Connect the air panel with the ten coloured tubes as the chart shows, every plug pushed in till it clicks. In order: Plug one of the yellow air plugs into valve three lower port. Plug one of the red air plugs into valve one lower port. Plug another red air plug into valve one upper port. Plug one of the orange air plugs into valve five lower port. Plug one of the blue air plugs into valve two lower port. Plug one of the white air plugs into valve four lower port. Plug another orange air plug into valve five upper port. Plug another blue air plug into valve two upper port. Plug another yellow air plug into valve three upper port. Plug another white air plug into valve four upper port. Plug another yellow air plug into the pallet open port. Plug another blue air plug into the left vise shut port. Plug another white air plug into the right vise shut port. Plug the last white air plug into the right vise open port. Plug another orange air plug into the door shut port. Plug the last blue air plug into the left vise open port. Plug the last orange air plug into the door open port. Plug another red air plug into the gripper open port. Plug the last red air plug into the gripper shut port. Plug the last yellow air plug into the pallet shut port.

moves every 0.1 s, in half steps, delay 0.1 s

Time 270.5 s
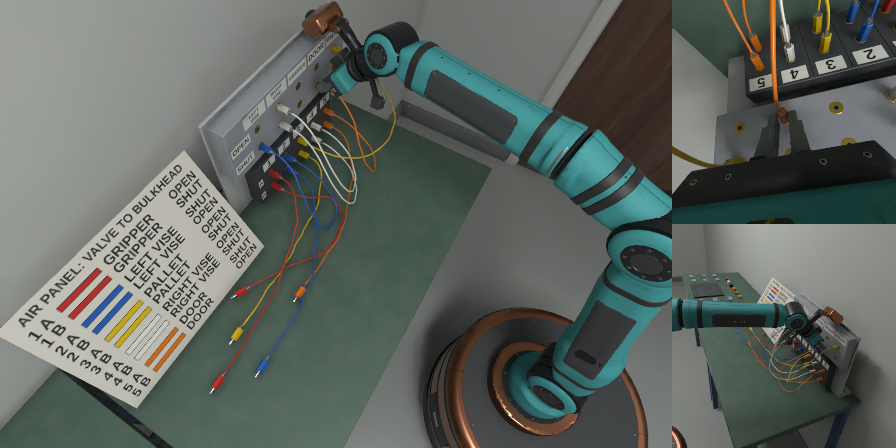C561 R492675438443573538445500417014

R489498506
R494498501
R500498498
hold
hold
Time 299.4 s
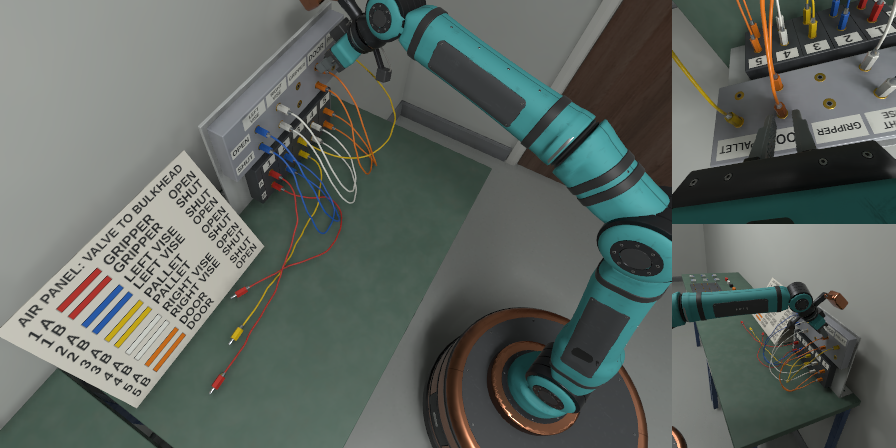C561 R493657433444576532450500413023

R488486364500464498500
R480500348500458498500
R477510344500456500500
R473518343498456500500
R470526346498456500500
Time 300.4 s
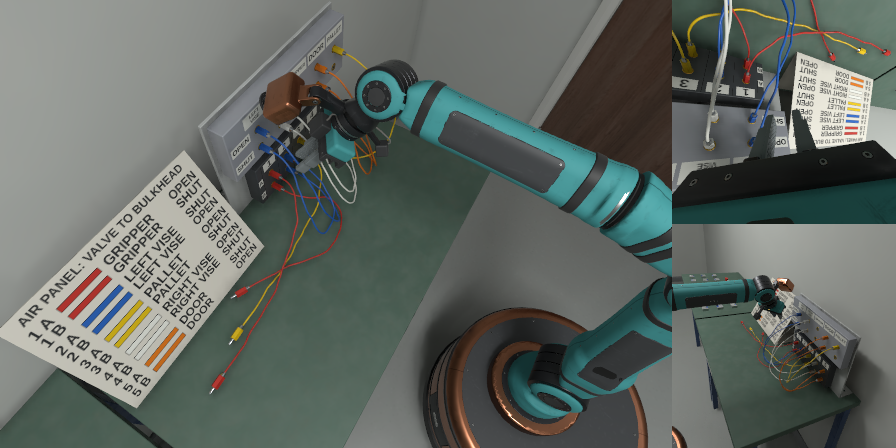C561 R480667366436577493513502401023

R454558361498456502500
R451562365498456502500
R449564366498456500500
R447566368498456500500
R446566370498456500500
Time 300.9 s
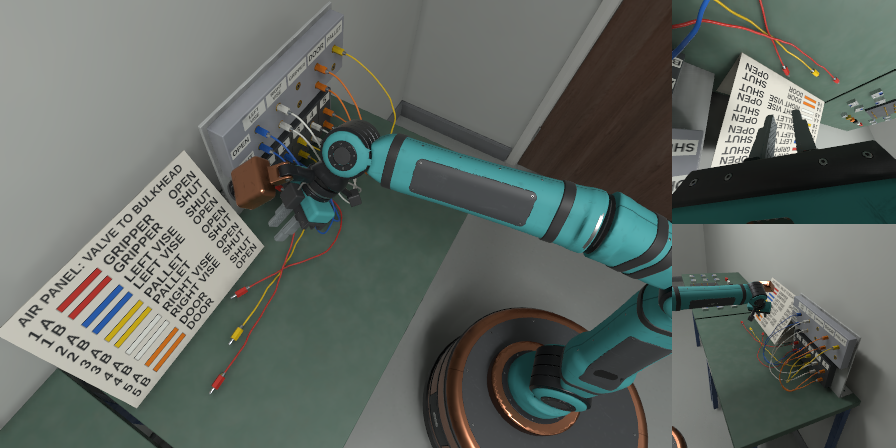C561 R468682335443577472546501411023

R446566372498458500500
R445568374498458500500
R443570375498458500500
R443570377496460499500
R444568381496464499500
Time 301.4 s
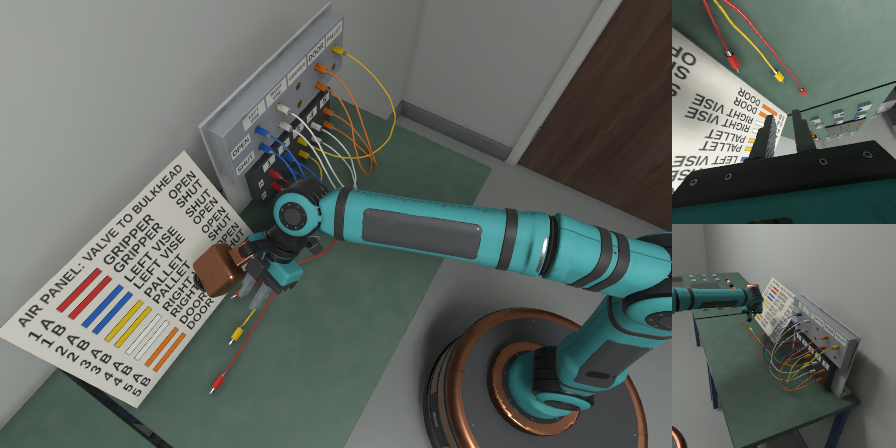C561 R455698307455577454572501431023

R448562389498466502500
R454554402498472502500
R460546418498480502500
R468534438498488500500
R479524457500492500500
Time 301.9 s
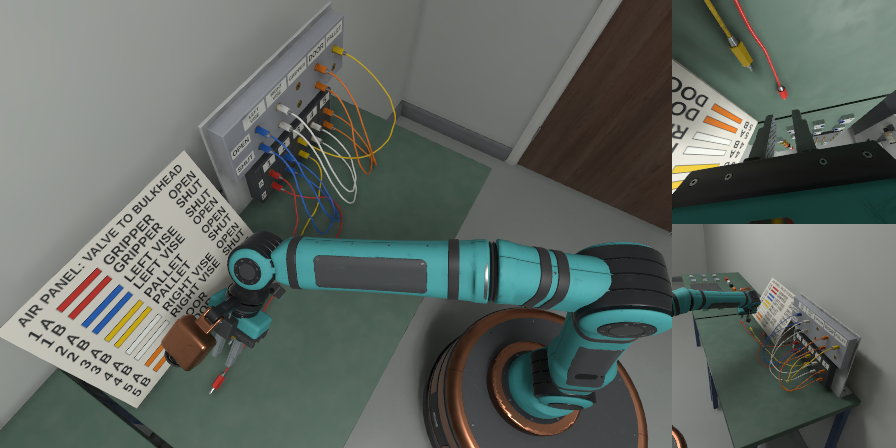C561 R445710285465577446584500446023

R489512475
R496504489
R500498498
hold
hold
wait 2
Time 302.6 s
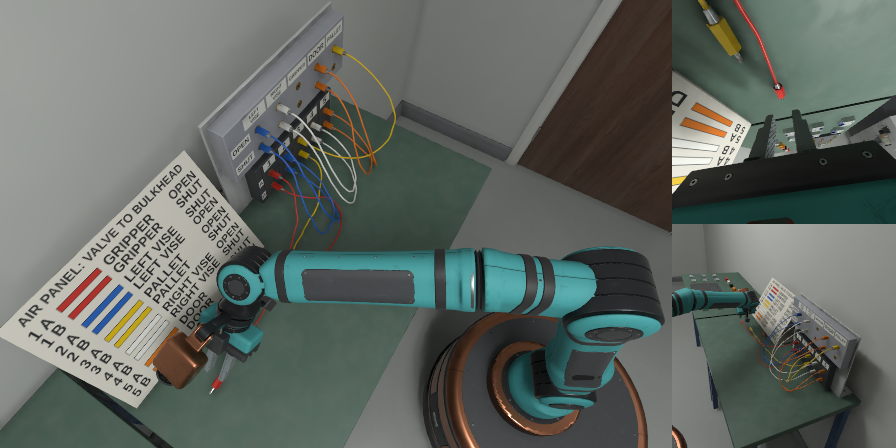C561 R443712282466577445585500448023

R503496503
hold
R503496503
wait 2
R499514494
R494534489500498500500
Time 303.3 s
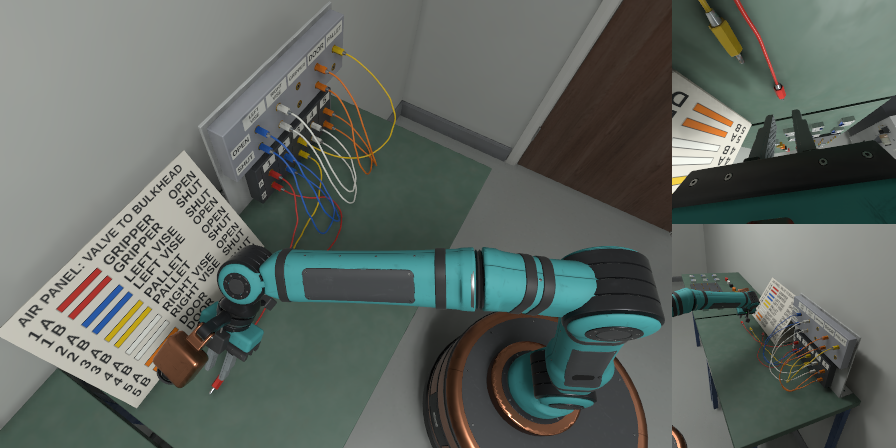C561 R443713282466577445585500448023

R491550486
R493550486
R496542491500498500500
R501532496
hold
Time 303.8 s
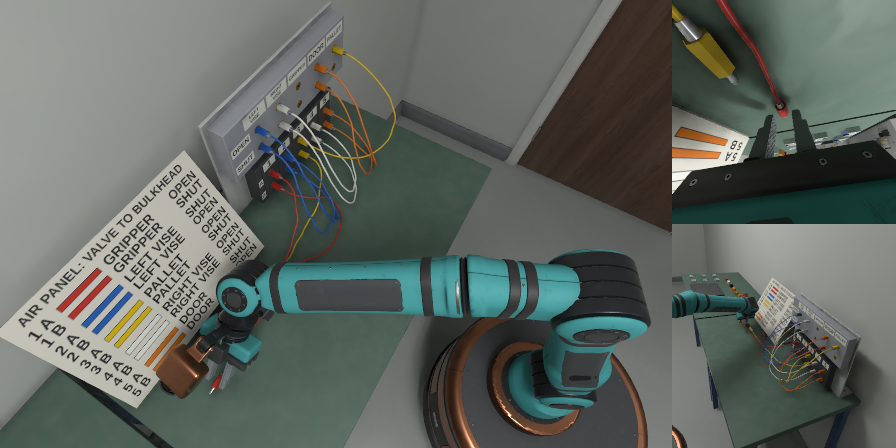C561 R441724280468577445586500449023

R502504500500500502477
hold
hold
hold
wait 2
R505470505500502500500
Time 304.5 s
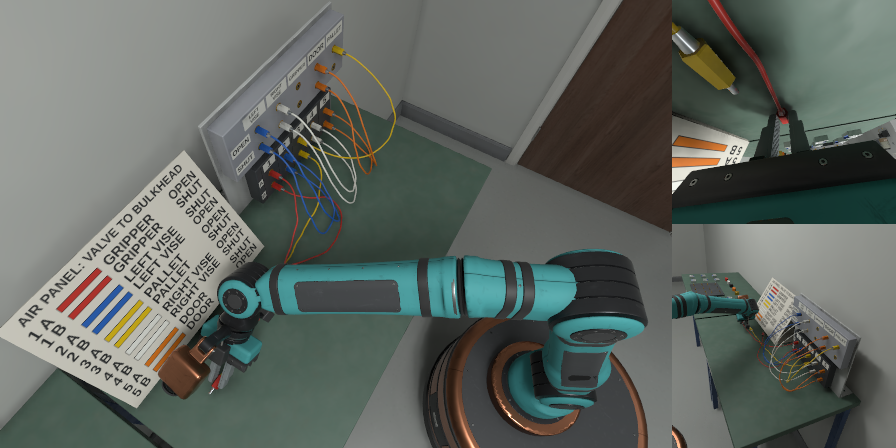C561 R441725280467576445586500449014

R507442516500504500500
R514412540500512500500
R519402563500518500500
R524398587500526500500
R527398602500530500500
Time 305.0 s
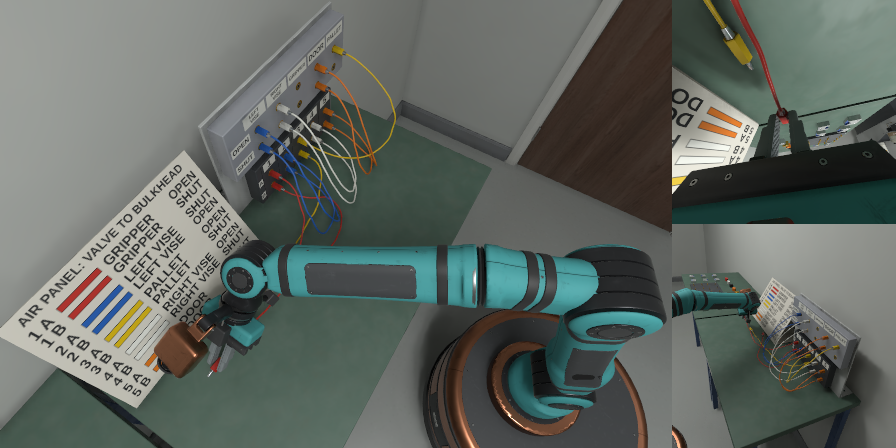C561 R444707290462576448580500440014

R529406611500534500500
R532408617500534502500
R533414622502536500500
R535416624502538500500
R535418624502538500500
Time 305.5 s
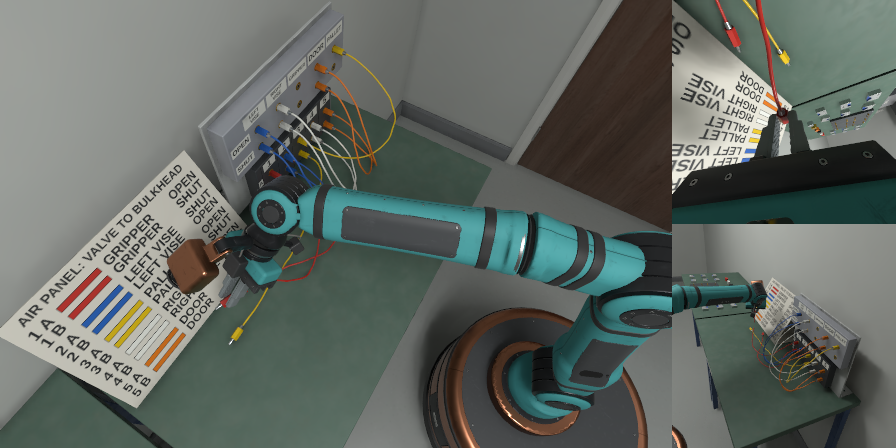C561 R450687317449576460561499421014

R535418624502538500500
R536422626502538500500
R538424629500540500500
R542424630500542500500
R541428632502542500500
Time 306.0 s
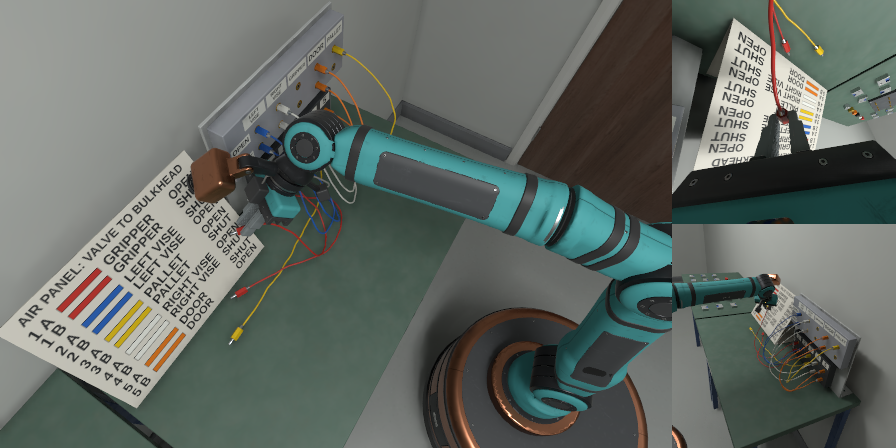C561 R458670346439576477534499406014

R543432632502542500500
R545436634502542500500
R550442636502544500500
R557450635502548500500
R565462635502550500500
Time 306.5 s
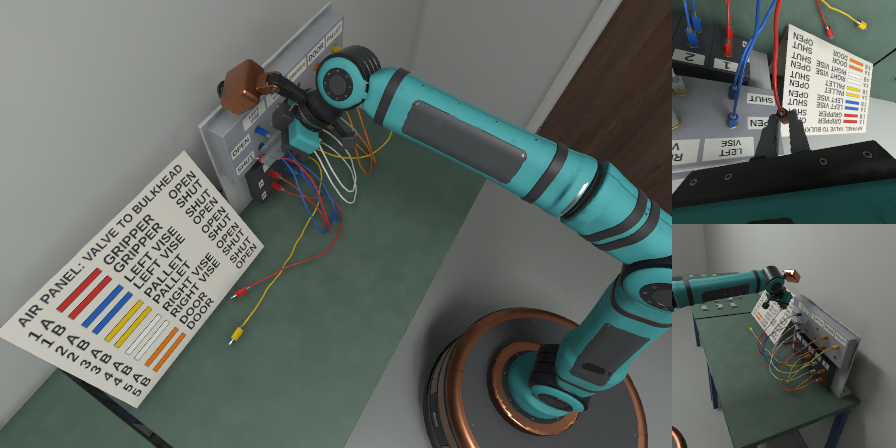C561 R469656377435576499500499400014

R573476635502552500500
R579496628502550500500
R581512616502550498500
R574526602502546498500
R561532589502540498500
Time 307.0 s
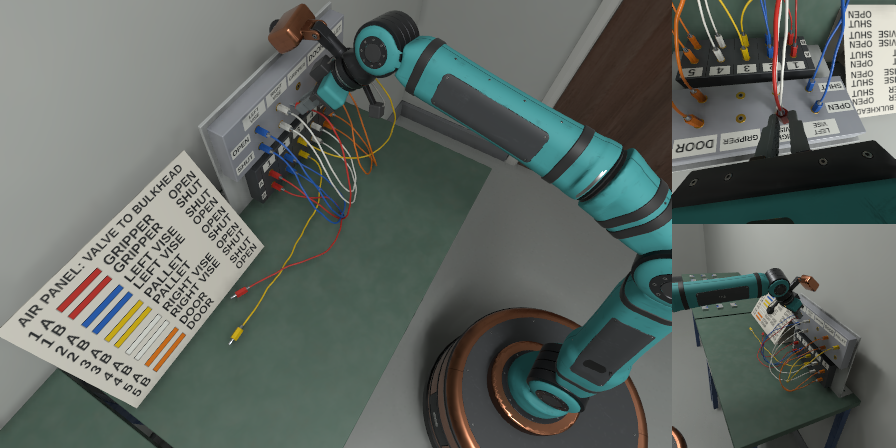C561 R486655405440576524462499407014

R535536573502530498500
R512530560502522498500
R495522542
R488514528500506500500
R489504512
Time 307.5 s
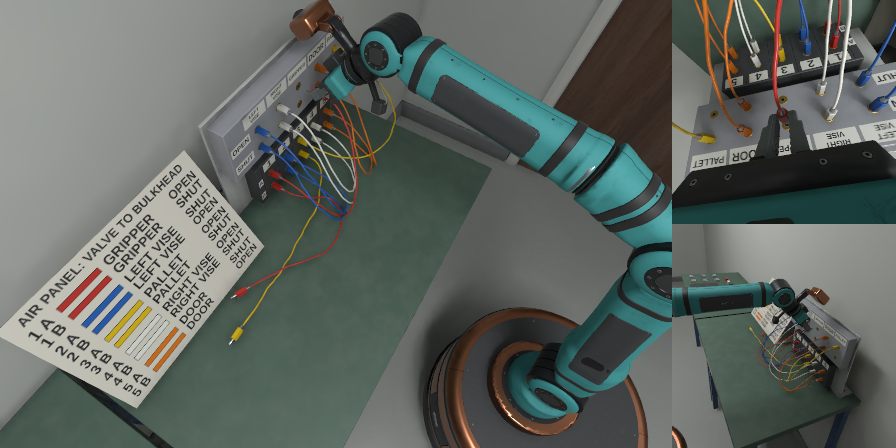C561 R489662418445576534448500415014

hold
R500496498
hold
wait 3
R501498496
hold
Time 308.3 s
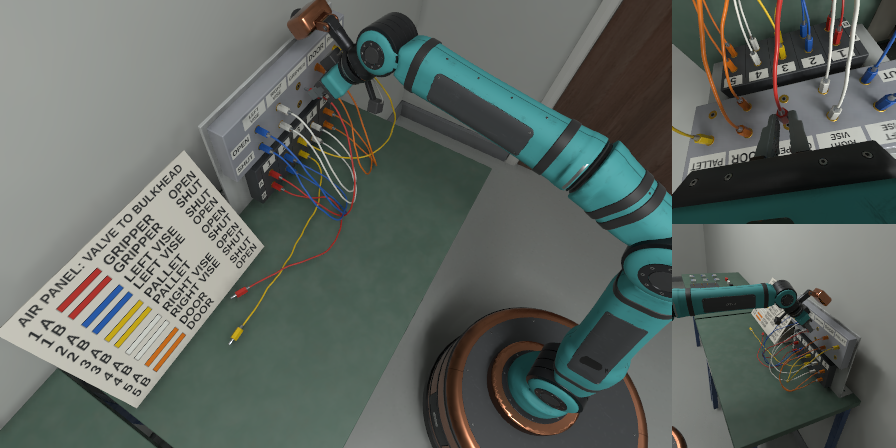C561 R488662419445576534448500415014

hold
hold
R491498504
R481496510500502498500
R477498511
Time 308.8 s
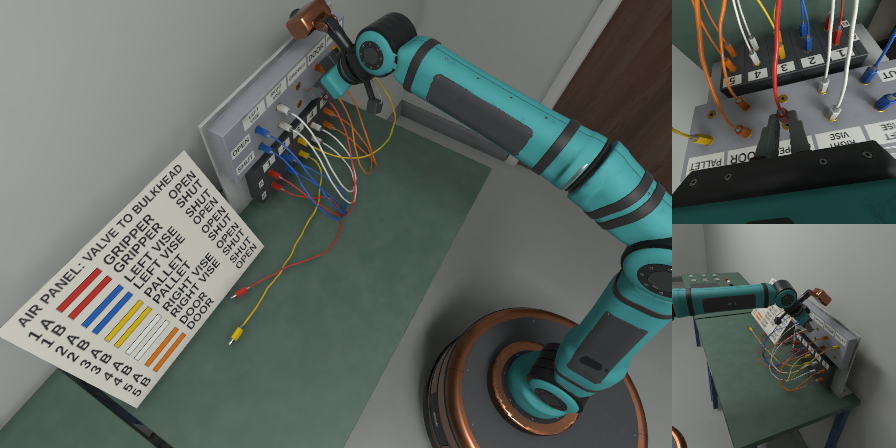C561 R487662419445576534447500415014

R481498510
R489496506
R493494505
hold
hold
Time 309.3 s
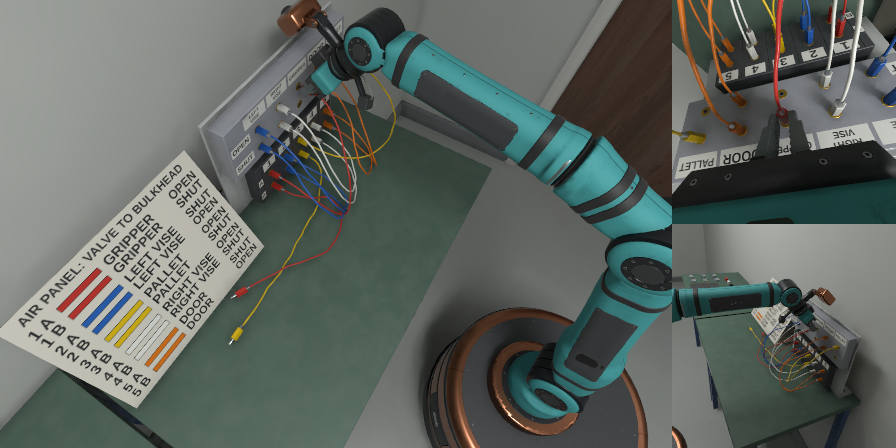C561 R484662421446577534447500415014

hold
R493498503
R489498506
R484498507
R484498509
R482498508
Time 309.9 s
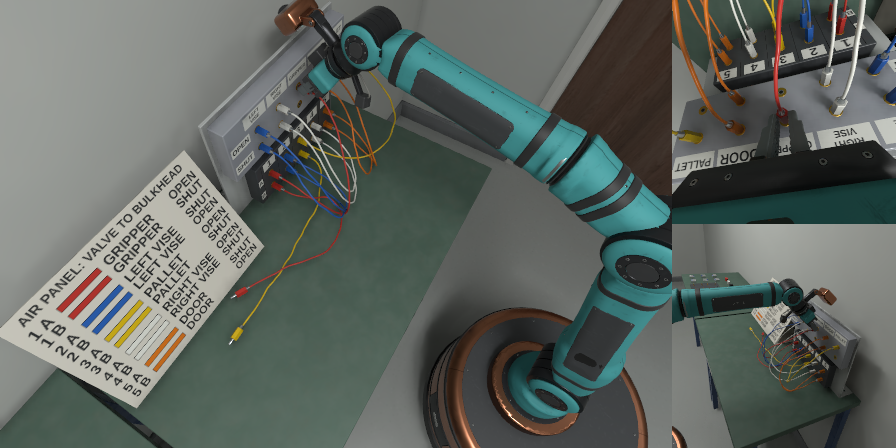C561 R482662422447578534447500415014

R482498508
R486498507
R487498505
R493498503
R498498500
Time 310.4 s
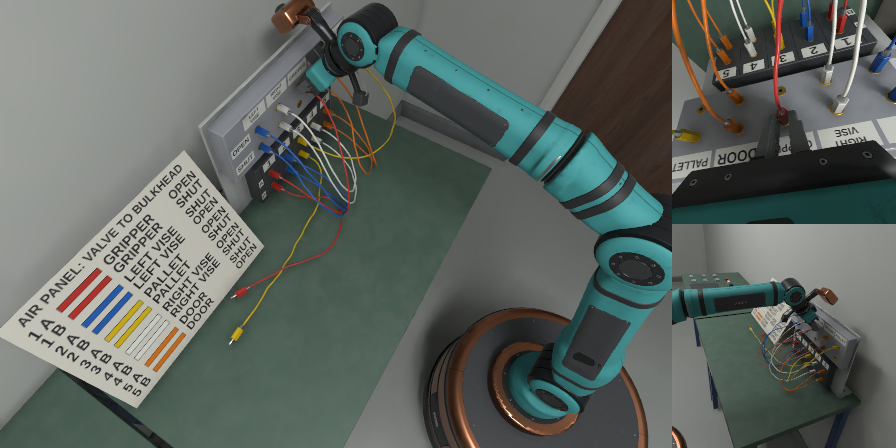C561 R482662422447578533447500415014

R500498498
hold
hold
R502496498500500500500
hold
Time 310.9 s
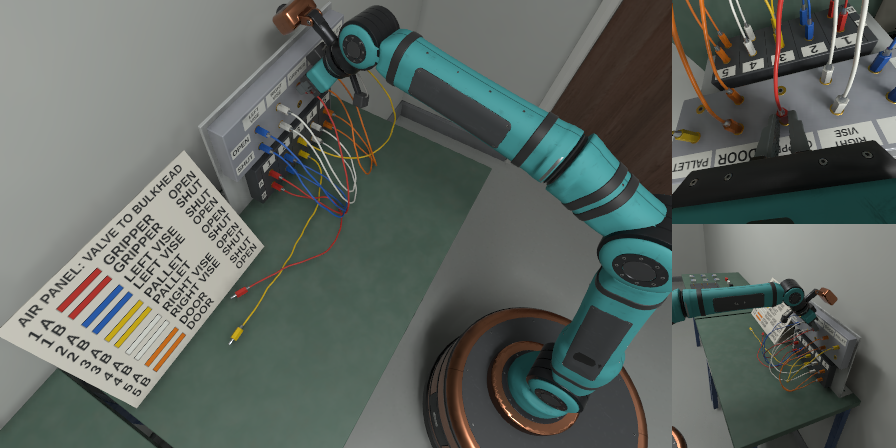C561 R482662422446577534447500415014

hold
hold
R502496498500500500510
R503496497500500500509
hold
hold
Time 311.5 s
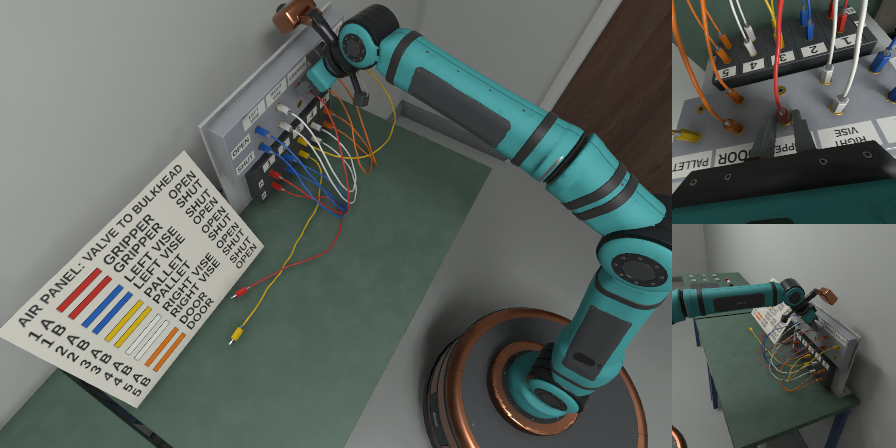C561 R482662422446577534447500415023

hold
R505488497502500502500
R508474491502498502500
R515464467502494502500
R518464436502486502500
R515474401503478503500
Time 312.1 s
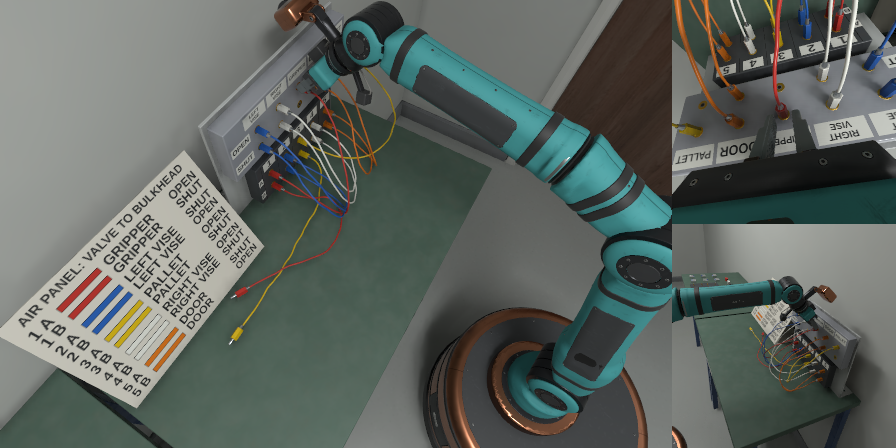C561 R484658419445577533449500414023

R509486375503470503500
R501504361502466500500
R496518356502462502500
R488534358502460502500
R483548361501458504500
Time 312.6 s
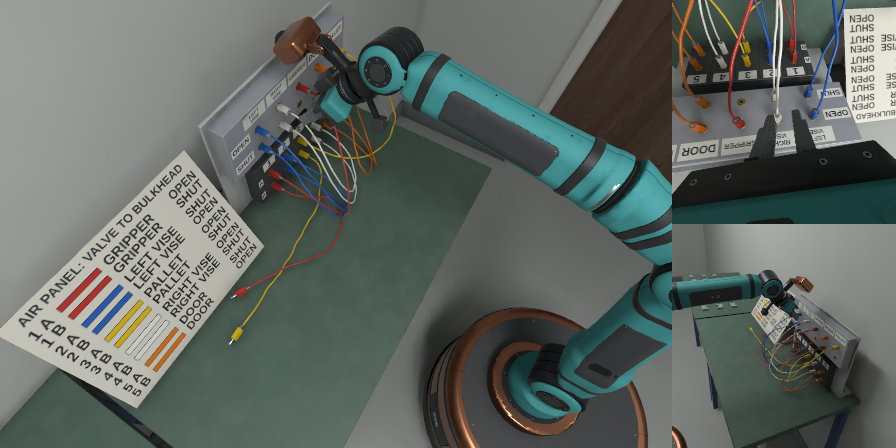C561 R484658390437575520471502404023

R473564369500458502500
R467574378500458502500
R459584387502458502500
R453588394501458504500
R450592401501460504500
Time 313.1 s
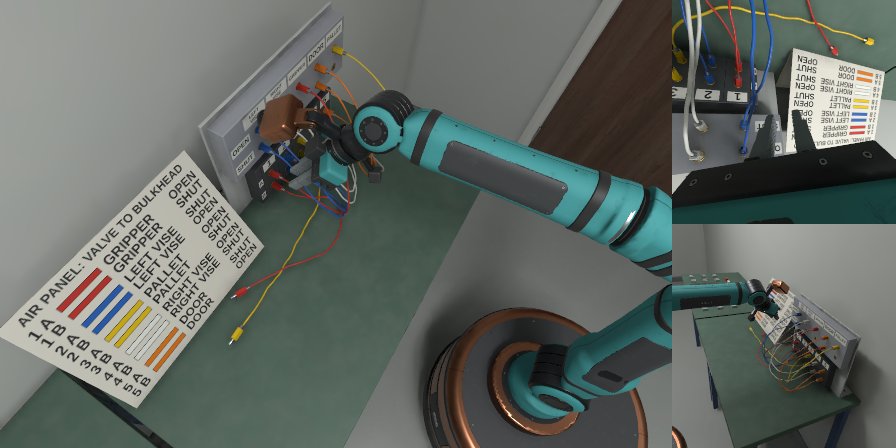C561 R477674362432573500504504400023

R444596408501460504500
R441600414503460505500
R438602419503460505500
R438594425503464505500
R441586434502470502500
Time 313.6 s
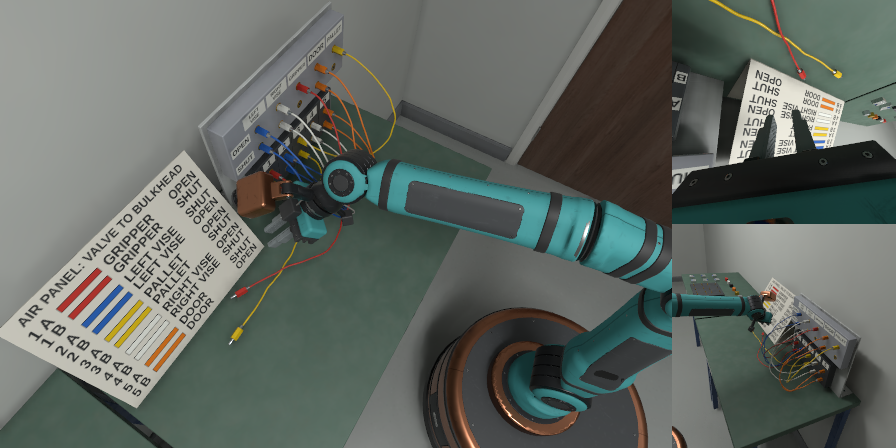C561 R463696341433571481534507406023

R447570443502478502500
R452556455500484502500
R462538467500490502500
R472524480
R484510488
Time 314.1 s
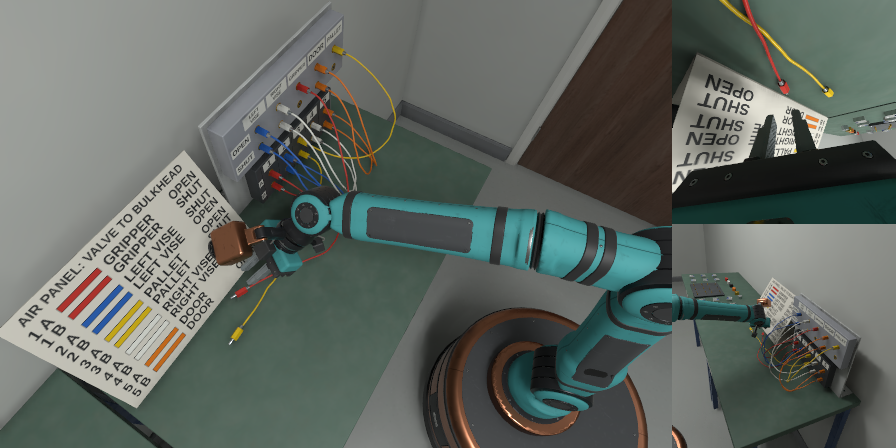C561 R452711330435571472547509412023

hold
hold
hold
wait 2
R503498503
hold
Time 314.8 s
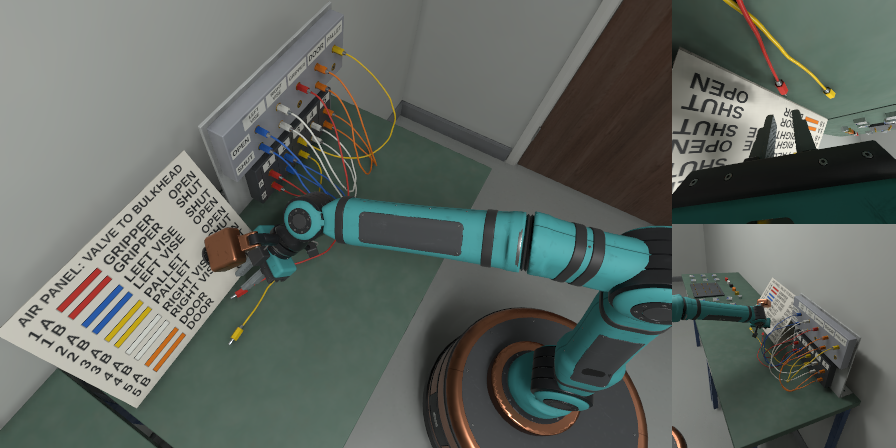C561 R450712329435571472547509412023

R503496503
hold
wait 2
R497516497500498500500
R489534494500496500500
R486550491500494500500
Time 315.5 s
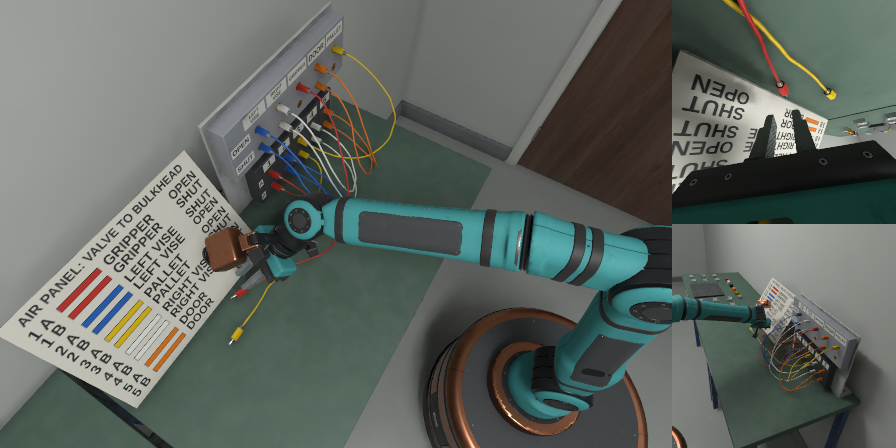C561 R449714329435571471548509413023

R488552491500494502500
R495542495
R500532498
R502516500500500500500
R502506500500500500477
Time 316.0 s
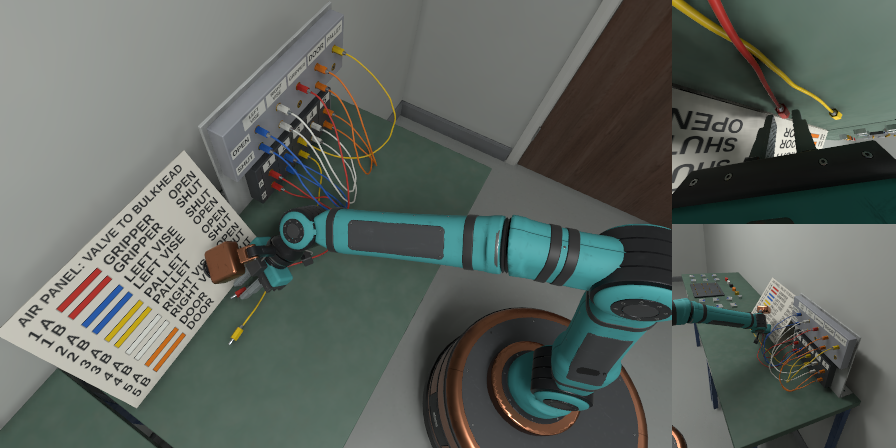C561 R447724328436570469550509414023

hold
hold
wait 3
R507470504
R517440508500504500500
R537410520498510500500
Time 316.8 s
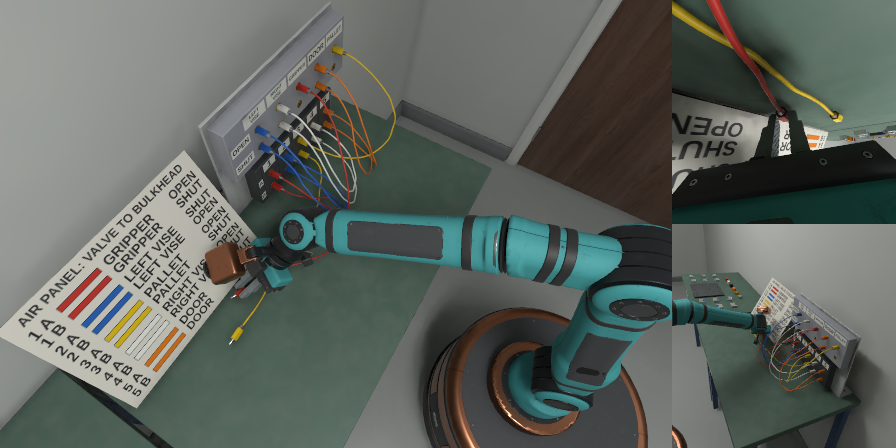C561 R448722328436570469550509414014

R556396533498516500500
R578394546496522499500
R594398555497528497500
R603406563497532497500
R606410566497534497500
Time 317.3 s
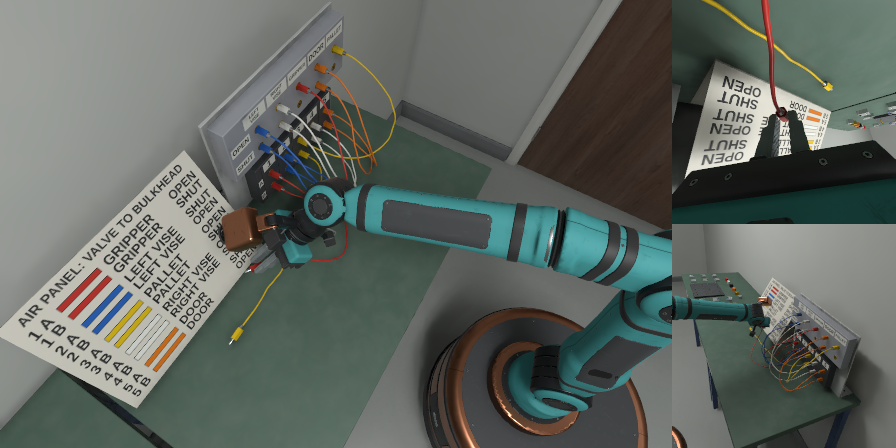C561 R463700337432570478536506407014

R610414569496534499500
R611416571496536499500
R611418575498536500500
R608422579498538500500
R606426586498540500500
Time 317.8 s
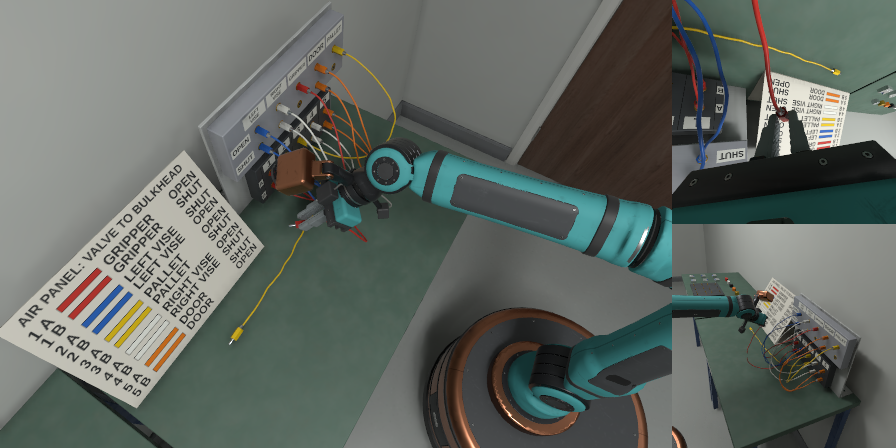C561 R488681354429570495509502400014

R604432594498542500500
R600440605500544498500
R591452618500546498500
R571472634500550498500
R548492645500550500500
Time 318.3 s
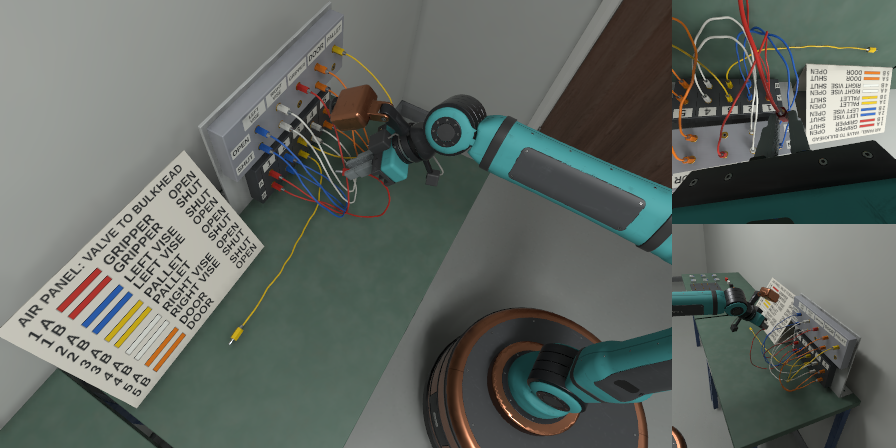C561 R510667377431570517476500403014

R518514651500548498500
R493528646502542498500
R466536630502532498500
R446532609502522500500
R431524583502512500500
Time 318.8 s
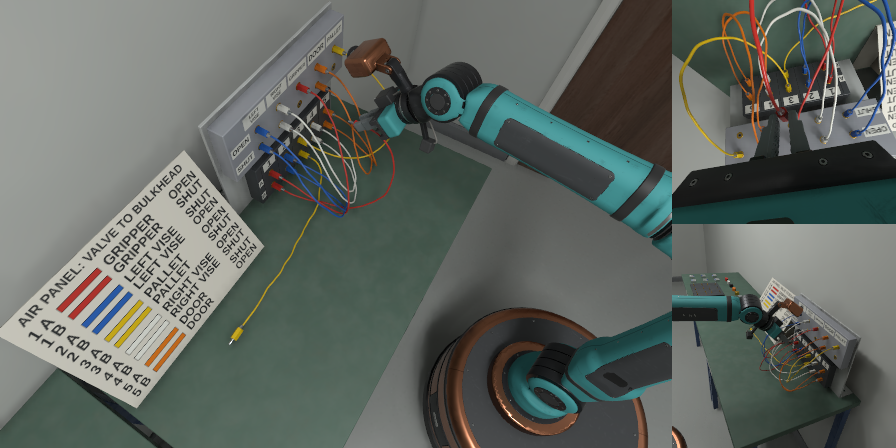C561 R511672409440571538446500416014

R423514563502506500500
R425504543
R432500528
R443498506
R455498490
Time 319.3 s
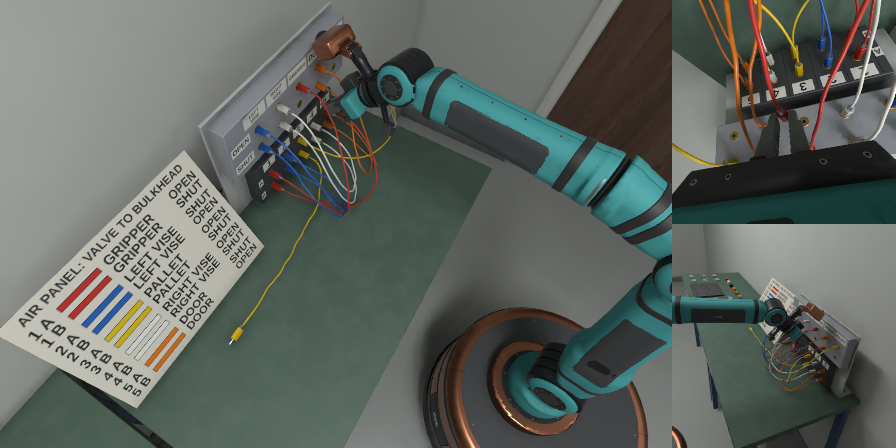C561 R494674421442571540443500418014

R469496481
R481496482
R492496488
hold
hold
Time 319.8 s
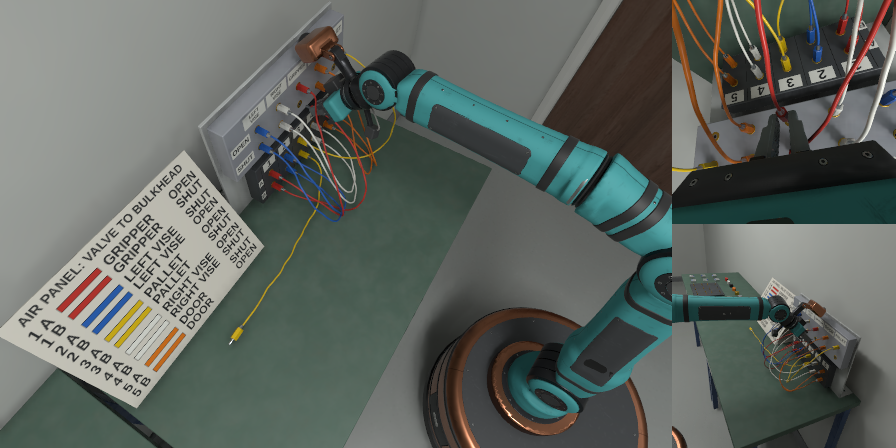C561 R489674418442571541443500418014

hold
hold
hold
R501498496
hold
hold
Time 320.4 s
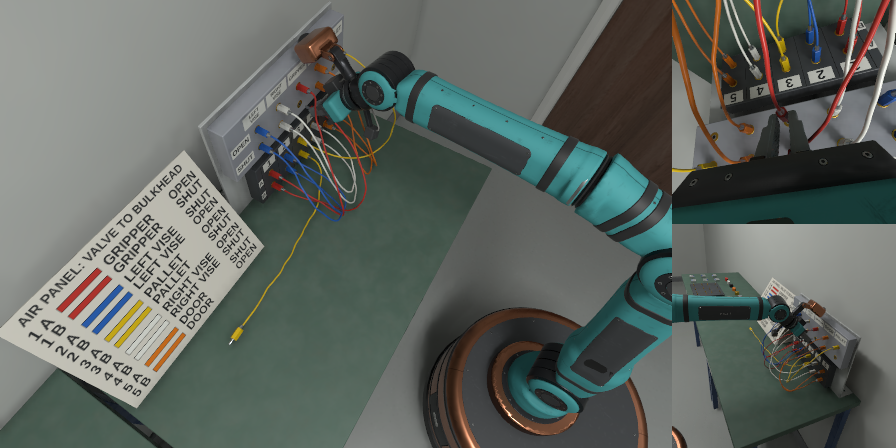C561 R488674418442571541443500418014

hold
R491498504
R483498511500502500500
R479498512
R481498510
R488496508
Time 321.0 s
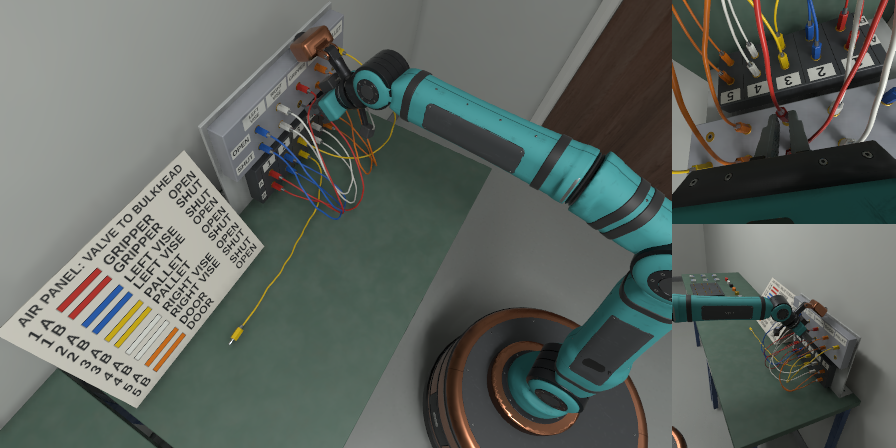C561 R485675420442571541442500418014

R493496505
hold
R498496502
hold
hold
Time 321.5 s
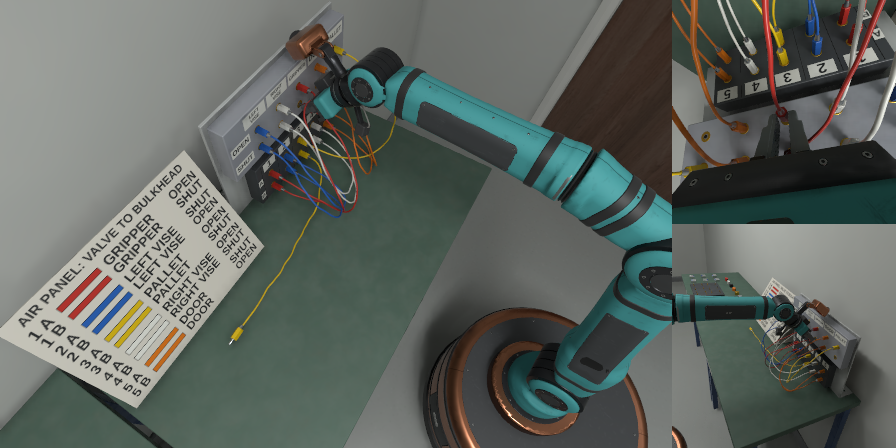C561 R484675421443571541442500418014

R500496500500500502500
hold
hold
R493496503
R489496506
R484496509
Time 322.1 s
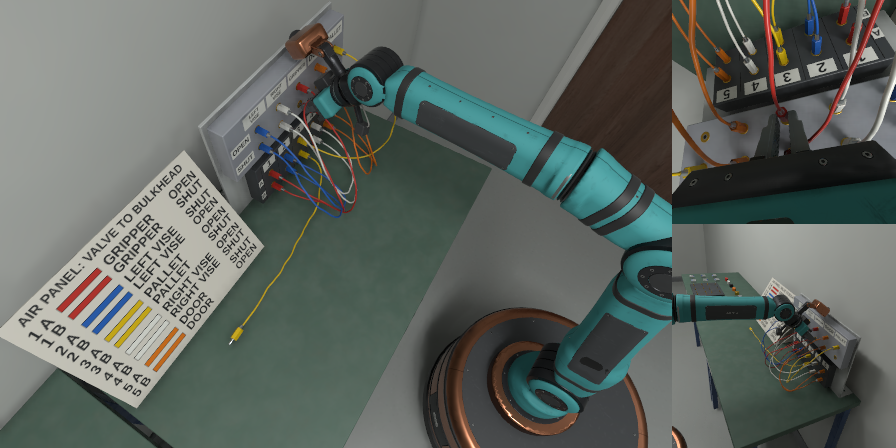C561 R483674421443571541442500418014

R484498509
R483498511
R481498512
hold
hold
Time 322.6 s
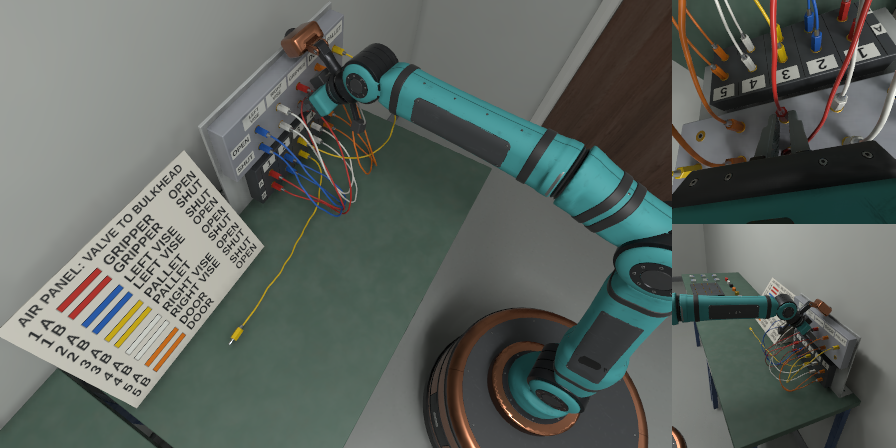C561 R482674422444572540442500418014

R495498503
R502498500
R502498498
hold
hold
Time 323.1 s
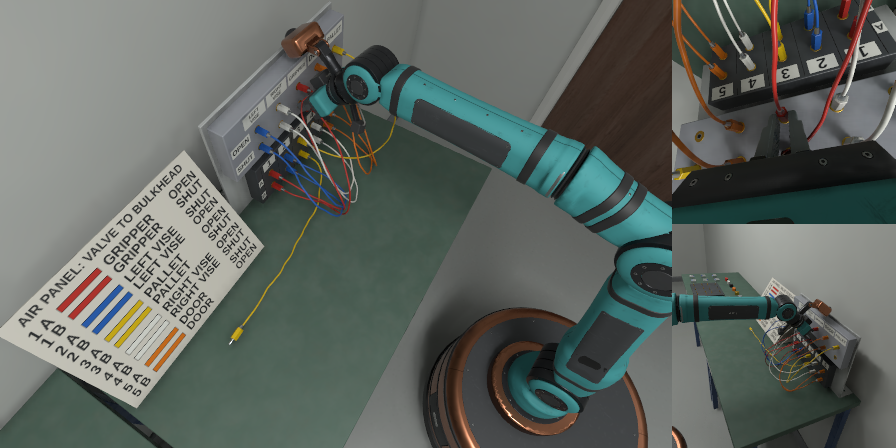C561 R482675422442571541442500418014

R502496498
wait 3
R502496498500500500510
R502496498500500500509
hold
hold
R502498498
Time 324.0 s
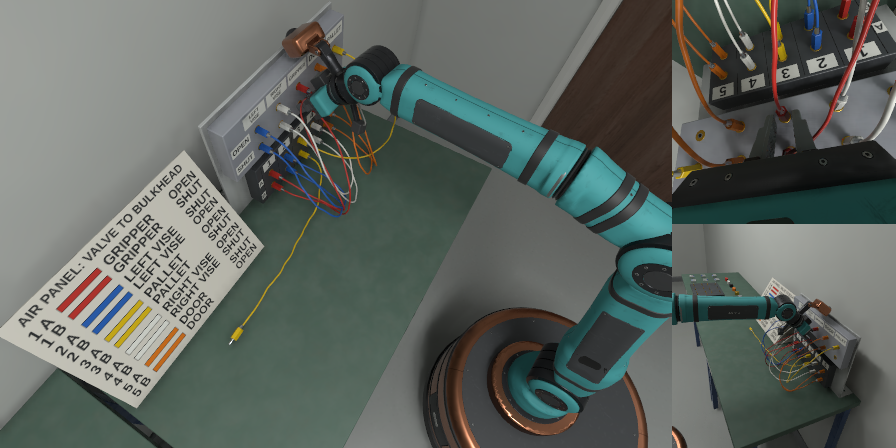C561 R482674422442570541442500418023

R512492492
R526484483
R550474468500498500500
R571468454500494500500
R592466436500484500500
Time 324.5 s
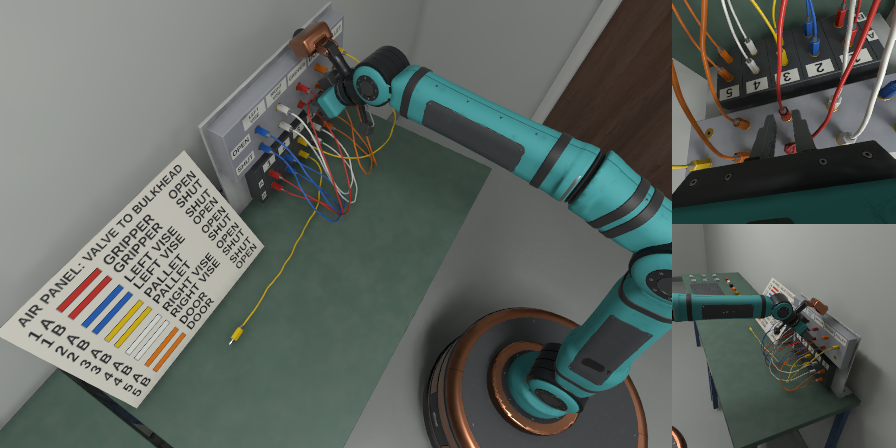C561 R489671417441570540444500417023

R606472418498474500500
R609480403498462500500
R602490387498452500500
R573508370500444498500
R541524357500438498500
